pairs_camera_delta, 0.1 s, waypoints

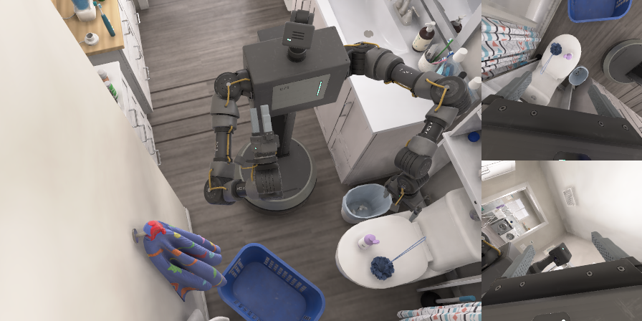R 53 -144 1100, -14 -99 -9, 23 6 -97, 110. L 581 168 1386, 14 53 84, -57 -65 50, 110. Camera 2559, -4 -38 -92

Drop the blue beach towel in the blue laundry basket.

R: position x=-7 y=+5 z=-2 rotation rx=+3.6 ry=+1.2 rz=-3.4 | L: position x=+8 y=+4 z=+7 rotation rx=-0.4 ry=+0.1 rz=-2.2
